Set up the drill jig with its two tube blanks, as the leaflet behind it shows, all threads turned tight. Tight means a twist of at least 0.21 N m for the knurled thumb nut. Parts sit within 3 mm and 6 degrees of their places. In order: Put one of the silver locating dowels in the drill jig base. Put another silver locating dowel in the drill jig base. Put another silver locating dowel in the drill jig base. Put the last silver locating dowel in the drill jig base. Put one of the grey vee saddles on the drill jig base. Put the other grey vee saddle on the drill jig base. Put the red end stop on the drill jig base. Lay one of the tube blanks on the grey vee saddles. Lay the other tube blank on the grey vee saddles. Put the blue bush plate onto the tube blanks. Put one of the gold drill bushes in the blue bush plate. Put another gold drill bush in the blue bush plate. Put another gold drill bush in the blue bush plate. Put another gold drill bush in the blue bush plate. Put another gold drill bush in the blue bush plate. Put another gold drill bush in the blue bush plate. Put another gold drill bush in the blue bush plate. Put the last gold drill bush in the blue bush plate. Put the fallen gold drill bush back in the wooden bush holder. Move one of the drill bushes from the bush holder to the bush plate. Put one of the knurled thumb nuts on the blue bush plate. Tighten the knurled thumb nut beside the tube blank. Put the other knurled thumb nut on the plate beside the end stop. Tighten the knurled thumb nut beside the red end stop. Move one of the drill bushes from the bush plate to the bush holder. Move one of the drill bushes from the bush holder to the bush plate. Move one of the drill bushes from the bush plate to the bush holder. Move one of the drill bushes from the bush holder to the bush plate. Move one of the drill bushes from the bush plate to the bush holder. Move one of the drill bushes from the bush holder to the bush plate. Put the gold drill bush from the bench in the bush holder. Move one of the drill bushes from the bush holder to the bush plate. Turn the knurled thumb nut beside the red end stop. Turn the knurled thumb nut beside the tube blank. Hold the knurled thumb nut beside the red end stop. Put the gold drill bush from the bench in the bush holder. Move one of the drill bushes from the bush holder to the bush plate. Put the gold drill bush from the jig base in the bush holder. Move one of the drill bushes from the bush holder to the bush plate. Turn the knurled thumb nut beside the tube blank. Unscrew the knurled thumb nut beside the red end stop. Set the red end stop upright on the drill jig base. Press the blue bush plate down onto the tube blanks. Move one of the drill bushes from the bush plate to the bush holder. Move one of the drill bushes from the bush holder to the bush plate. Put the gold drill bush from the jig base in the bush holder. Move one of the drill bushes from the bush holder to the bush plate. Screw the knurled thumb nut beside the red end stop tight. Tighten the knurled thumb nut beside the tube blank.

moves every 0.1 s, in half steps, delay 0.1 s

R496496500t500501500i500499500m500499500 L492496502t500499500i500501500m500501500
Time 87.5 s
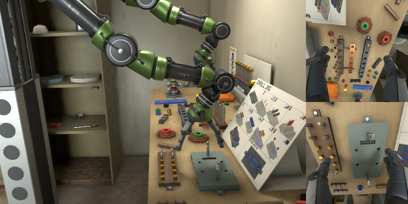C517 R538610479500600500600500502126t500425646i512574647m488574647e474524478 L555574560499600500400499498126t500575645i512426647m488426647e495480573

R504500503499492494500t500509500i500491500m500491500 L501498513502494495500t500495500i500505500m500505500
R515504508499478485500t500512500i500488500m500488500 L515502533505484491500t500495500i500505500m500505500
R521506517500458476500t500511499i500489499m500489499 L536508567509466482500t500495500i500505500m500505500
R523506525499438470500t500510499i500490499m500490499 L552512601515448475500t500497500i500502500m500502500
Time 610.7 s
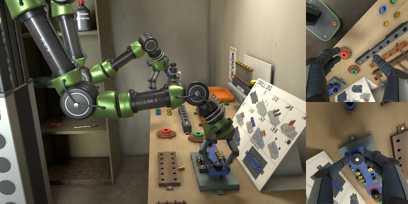C517 R547613449501600500405501532032t500475645i512524647m488525646e443557453 L508583584500600500575500566078t500548646i512453647m488453647e416563564

Rt500504500i500495500m500496500
Rt500504500i500495500m500496500
Rt500499500i500498500m500496500
Ri500500499m500496501
Rt500504499i500497499m500499500
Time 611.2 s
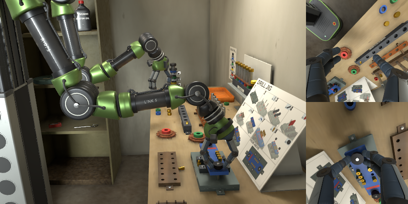C517 R547613449501600500405501532026t500477646i512520647m488520646e443557453 L508583584500600500575500566078t500548646i512453647m488453647e416563564

Rt500515495i500489496m500491497
Rt500521492i500484494m500486494
hold
Ri500485495
Rt500519492i500484494m500486494
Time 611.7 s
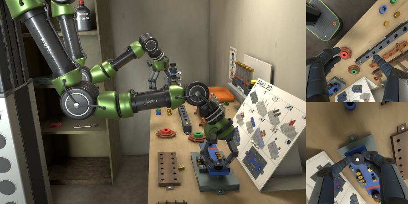C517 R547613449501600500405501532021t500480645i512518646m488518646e443557453 L508583584500600500575500566078t500548646i512453647m488453647e416563564

Rt500520491i500483494m500485494
hold
Rt500522491i500482494m500484494
Rt500524489i500480492m500482493
Rt500525488i500479491m500481492
hold
R497498499500512500500
R497498499500528500500
R497498499500548500500
R497498499500564500500
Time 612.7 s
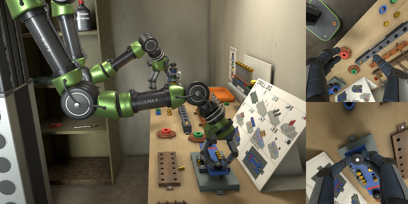C517 R547613449500600500407500537020t500480644i512518646m488518646e444557453 L508583584500600500575500566078t500548646i512453647m488453647e416563564

R497498499500572500500
R497498499500578500500
R497498499499578498500
R497498499499580498500
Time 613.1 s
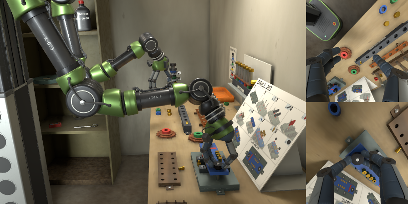C517 R547613449500600500422500562020t500481644i512518646m488518646e447556455 L508583584500600500575500566078t500548646i512453647m488453647e416563564

R497498499499580498500
R497498499500580500500
R497498499500578500500
R497498499500578500500
